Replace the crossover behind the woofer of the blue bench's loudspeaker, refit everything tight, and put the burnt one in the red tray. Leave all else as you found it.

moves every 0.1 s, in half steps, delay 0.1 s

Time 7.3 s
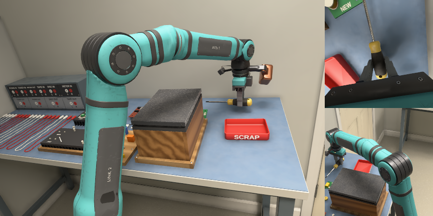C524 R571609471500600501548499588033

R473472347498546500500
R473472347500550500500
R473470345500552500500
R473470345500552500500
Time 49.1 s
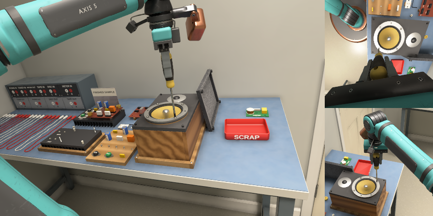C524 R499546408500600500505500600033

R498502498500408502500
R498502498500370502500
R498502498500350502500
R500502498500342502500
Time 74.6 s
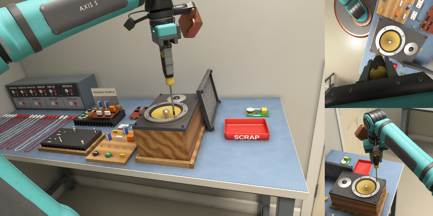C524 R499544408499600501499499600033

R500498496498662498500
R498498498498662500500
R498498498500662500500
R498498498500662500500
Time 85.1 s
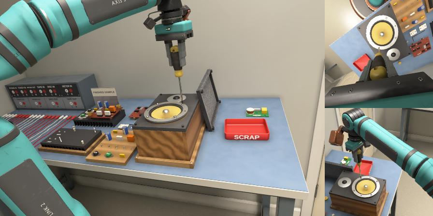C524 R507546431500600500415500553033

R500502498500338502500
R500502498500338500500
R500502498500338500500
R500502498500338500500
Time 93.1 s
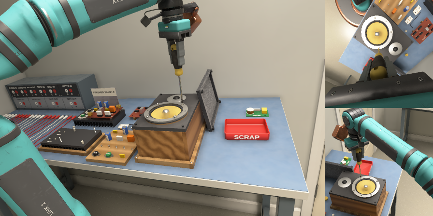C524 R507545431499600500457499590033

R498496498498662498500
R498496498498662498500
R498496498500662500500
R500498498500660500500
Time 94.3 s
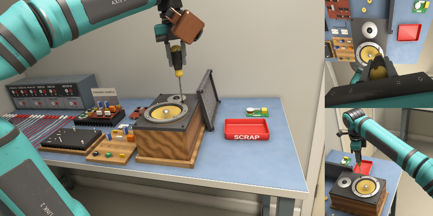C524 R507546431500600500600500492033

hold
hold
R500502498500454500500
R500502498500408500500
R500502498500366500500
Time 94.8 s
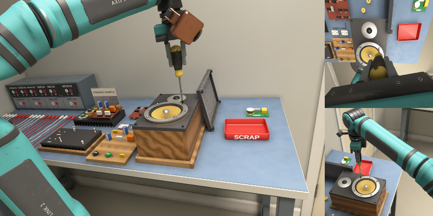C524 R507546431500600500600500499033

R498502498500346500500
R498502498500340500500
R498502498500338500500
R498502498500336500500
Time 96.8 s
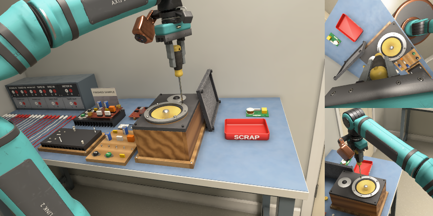C524 R507546431500600500431500428033

R500496498500378500500
R498490500498428500500
R498488500498504500500
R498488498500572500500
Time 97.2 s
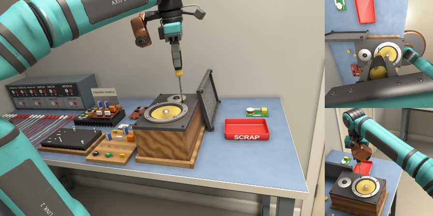C524 R507545431500600500493500400033

R498492498500622500500
R498496498500646500500
R498498498500656500500
R498498498500660500500
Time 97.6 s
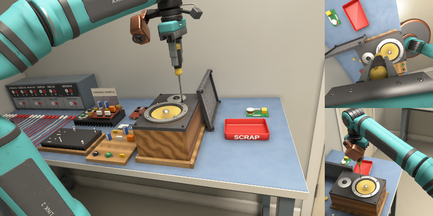C524 R507544431500600499441499419033

R500498498500660498500
R500496498500662498500
R500496498500662498500
R498496498502662498500
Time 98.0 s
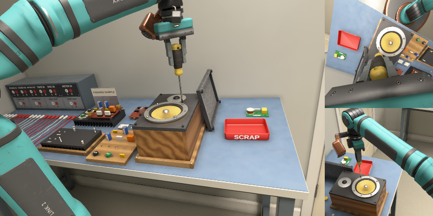C524 R507545431499600499401499488033

R498498498502662498500
R498498498500660500500
R498498498500660500500
R498498498500660500500
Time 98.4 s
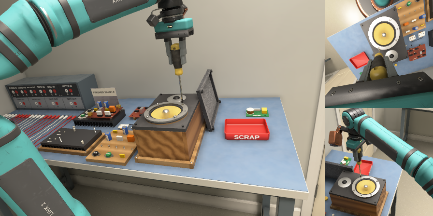C524 R507544431499600500418500557033

R498498498500662498500
R498498498500662498500
R498496498500662500500
R498496498500662500500
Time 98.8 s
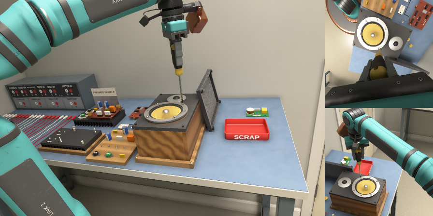C524 R507545431500600501487499599033

R498496498500662500500
R498498498498660500500
R498498498498660500500
R500498498498660500500
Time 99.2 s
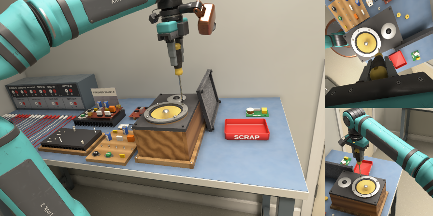C524 R507544431500600501571499570033

R500498498500658500500
R500502498500626500500
R498510498
R498510498500538502500
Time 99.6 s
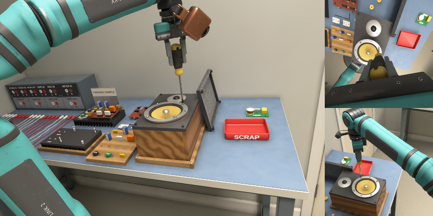C524 R507545431501600500600499508033

hold
R498502498500506500500
hold
hold
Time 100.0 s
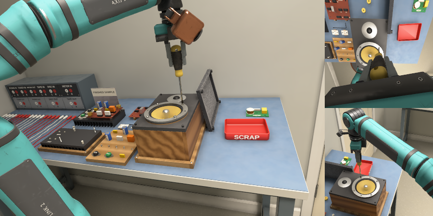C524 R507546431500600500600500491033

hold
R500502498500452500500
R500502498500406500500
R500502498500366500500
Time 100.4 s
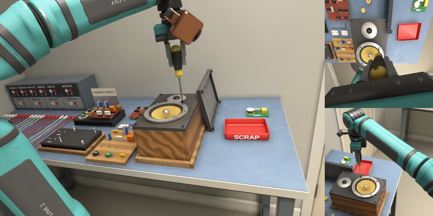C524 R507546431500600500600500499033

R500502500500348500500
R498502498500340500500
R498502498500338500500
R498502498500336500500
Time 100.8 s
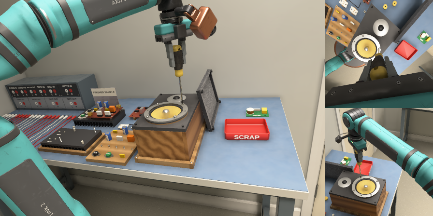C524 R507546431500600500574500567033

R498502498500336500500
R498502498500336500500
R498502498500336502500
R500502498500336502500
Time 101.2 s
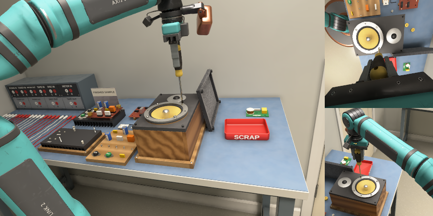C524 R507546431500600500511500599033

R500502498500336502500
R500502498500336502500
R498502496500336502500
R498502496500336500500
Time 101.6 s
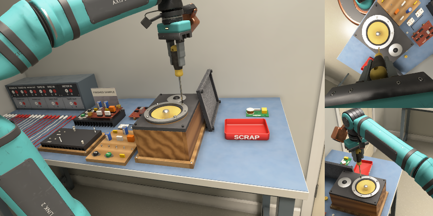C524 R507546431500600500434500575033

R498502496500336500500
R500502498500336500500
R500502498500338502500
R500502498498338502500
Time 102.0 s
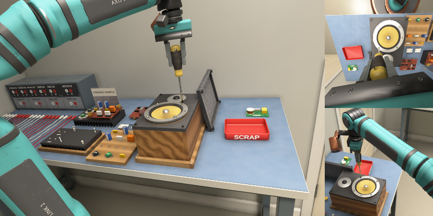C524 R507546431500600500400500492033

R500502498500336502500
R500502498500336500500
R500502498500336500500
R500502498500342500500
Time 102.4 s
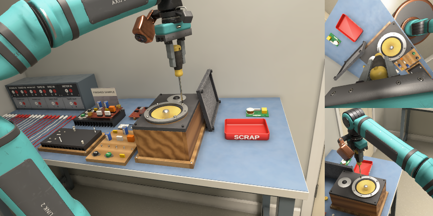C524 R507546431500600500431500428033

R500496498500378500500
R498490498500428500500
R498488498500504500500
R498488498500572500500
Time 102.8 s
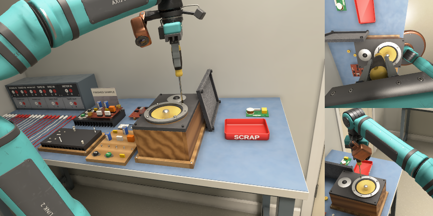C524 R507545431500600500491500400033

R498492498500622500500
R498496498500646500500
R498498498500656500500
R498498498500658500500
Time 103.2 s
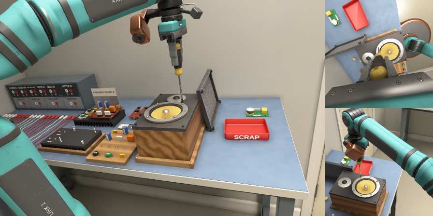C524 R507544431500600500441500419032

R500498498500660500500
R500496498500662498500
R500496498500662498500
R498496498500662498500
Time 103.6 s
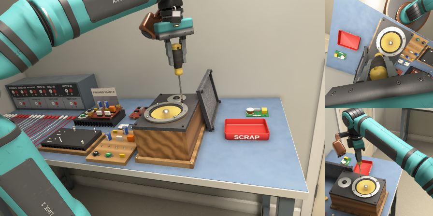C524 R507544431499600499402499478032

R498498498500660500500
R498498498500662500500
R498498498500662500500
R498498498500662498500
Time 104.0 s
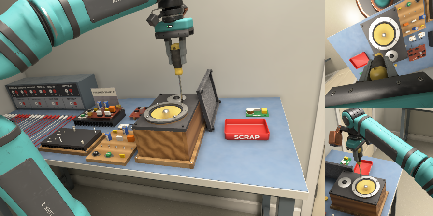C524 R507544431499600500424499565032

R498498498500660498500
R498498498500660498500
R498496500500660500500
R498496500500662500500
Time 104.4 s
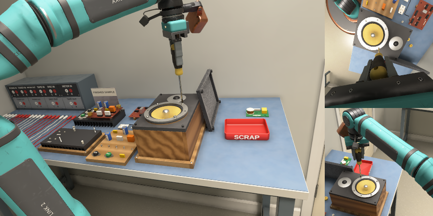C524 R507544431500600501497499600032

R498496498500662500500
R498498498498662500500
R498498498498662500500
R500498498498660500500
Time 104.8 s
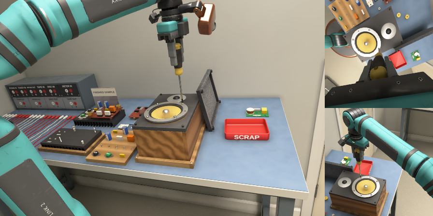C524 R507544431500600501572499570032

R500498498500658500500
R500502498500624500500
R498510498500580500500
hold
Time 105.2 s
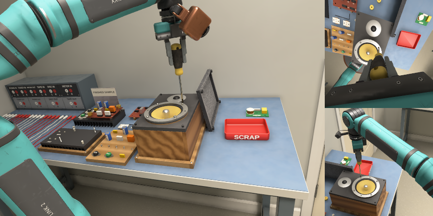C524 R507544431501600500600499508032

R498508498
hold
hold
hold
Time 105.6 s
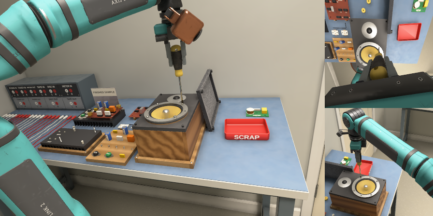C524 R507545431500600500600500491032

R500502498500454500500
R500502498500408500500
R500502498500366500500
R498502498500346500500
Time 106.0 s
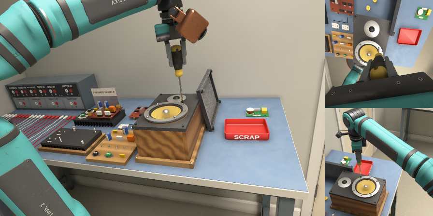C524 R507545431500600500597500523032

R498502498500340500500
R498502498500338500500
R498502498500336500500
R498502498500336500500
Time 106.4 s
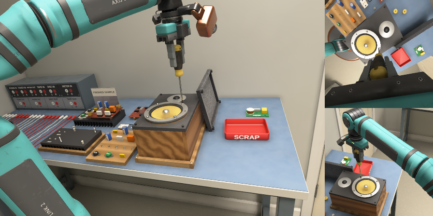C524 R507545431500600500559500581032

R498502498500336500500
R498502498500336502500
R500502498500336502500
R500502498500336502500
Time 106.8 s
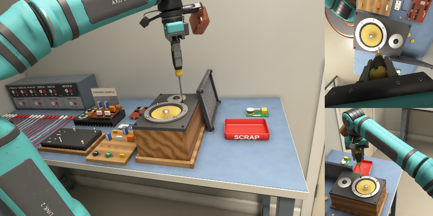C524 R507545431500600500470500595032

R500502496500336502500
R498502496500336500500
R498502496500336500500
R498502498500336500500
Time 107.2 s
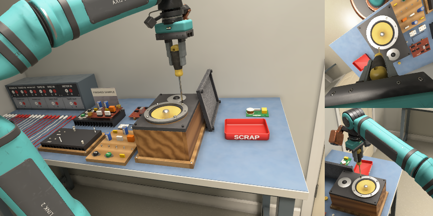C524 R507545431500600500409500542032

R500502498500336502500
R500502498500336502500
R500502498500336502500
R500502498500338500500
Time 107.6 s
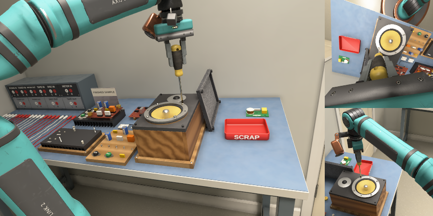C524 R507545431500600500404500472032

R500502498500338500500
R500502498500336500500
R500502498500342500500
R498496498500378500500
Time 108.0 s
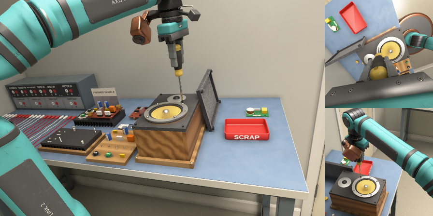C524 R507545431500600500456500410032

R498490498500428500500
R498488498498504500500
R498488498500572500500
R498492498500622500500
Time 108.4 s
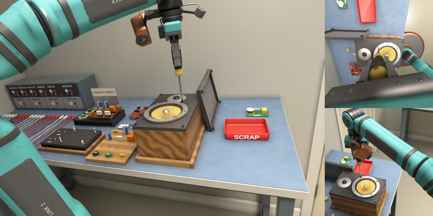C524 R507544431500600499482499402032

R498496498500646500500
R498496498500656500500
R500498498500660500500
R500498500500660498500
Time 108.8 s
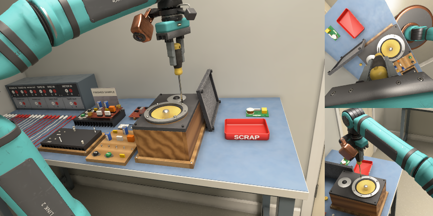C524 R507544431499600499426499433032

R500498498500660498500
R498498498500660498500
R498496498500662498500
R498496498500662500500
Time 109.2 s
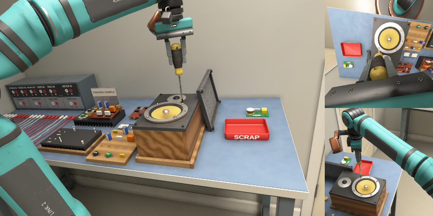C524 R507544431499600499402500519032

R498496498500662500500
R498498498500662500500
R498498498500662498500
R498498498500660498500
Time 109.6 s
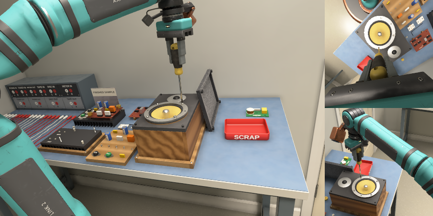C524 R507544431499600500439499580032

R498498498500660498500
R498498498500660498500
R498498498500662500500
R500496498500662500500
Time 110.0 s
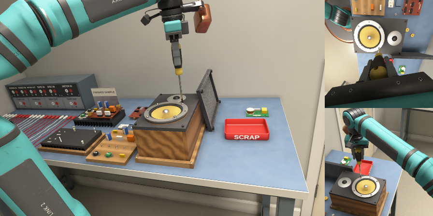C524 R507544431500600501517499599032

R500496498500662500500
R500496498498662500500
R498498498498662500500
R498498500498658500500
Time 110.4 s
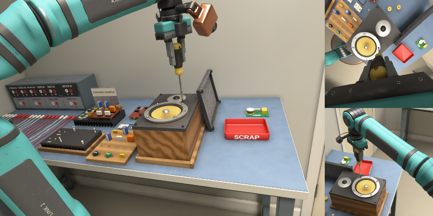C524 R507544431500600501584499554032

R498504500500624500500
R498510498500578500500
R498510498
hold
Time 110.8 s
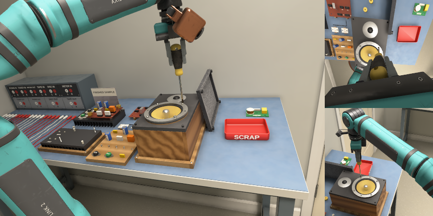C524 R507545431501600500600499495032

R500502498500506500500
R500502498500502500500
hold
hold
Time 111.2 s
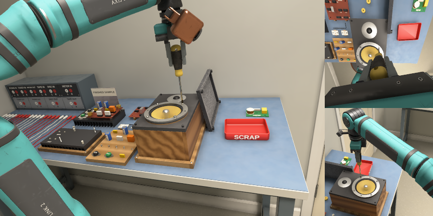C524 R507545431500600500600500491032

R498502498500454500500
R498502498500406500500
R498502498500366500500
R498502498500346500500
R498502498500340500500
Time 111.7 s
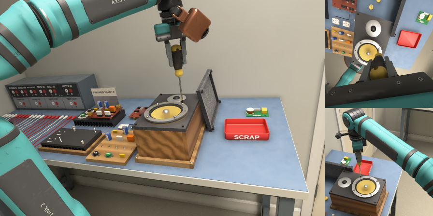C524 R507545431500600500597500523032

R498502498500338500500
R498502498500336500500
R500502498500336500500
R500502498500336502500
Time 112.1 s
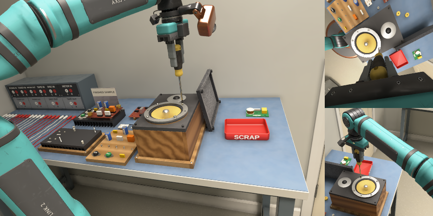C524 R507545431500600500550500587032

R500502498500336502500
R500502498500336502500
R498502496500336500500
R498502496500336500500
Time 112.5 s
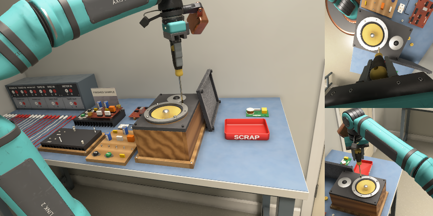C524 R507545431500600500470500595032

R498502496500336500500
R500502498500336502500
R500502498500338502500
R500502498500338502500
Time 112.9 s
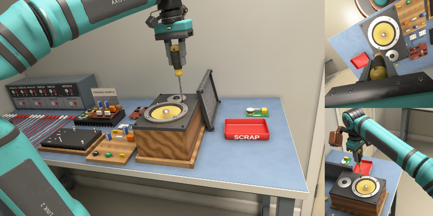C524 R507545431500600500409500542032

R500502498500336500500
R498502498500336500500
R498502498500336500500
R500502498500336500500
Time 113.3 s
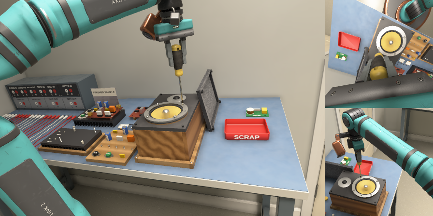C524 R507545431500600500412500453032

R500502498498336500500
R500500498498342500500
R500488498498378500500
R498472498
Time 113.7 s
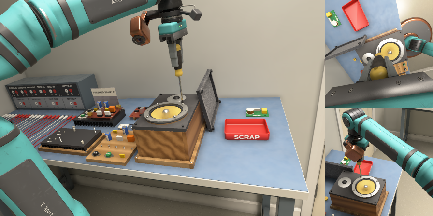C524 R507545431500600500474500403032

R492460500500478500500
R486458502500520500500
R480468505500566500500
R474480507500604500500
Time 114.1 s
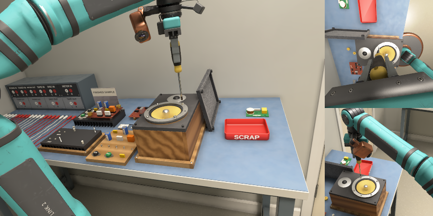C524 R507541431500600500492500400032

R472488507502632500500
R470492507502646498500
R470494507502652498500
R472496507502656498500
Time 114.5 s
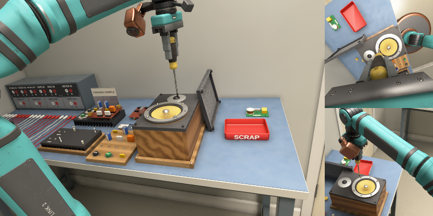C524 R503539432500600499439500421032

R474496507502656500500
R476496505502656500500
R476496505502656500500
R476496505502656500500
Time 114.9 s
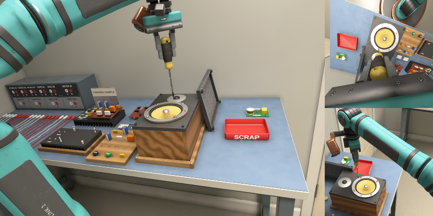C524 R499539434500600500401500489032

R476496505500656498500
R476496505500656500500
R476498507500656500500
R476498507502654500500
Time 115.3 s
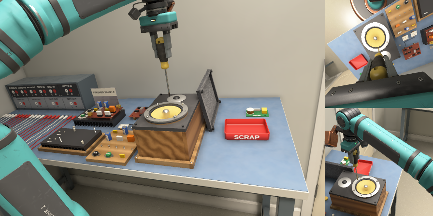C524 R496538435500600500423500563032

R476498507502654498500
R476496505500656498500
R474496505500656500500
R474496505500656500500
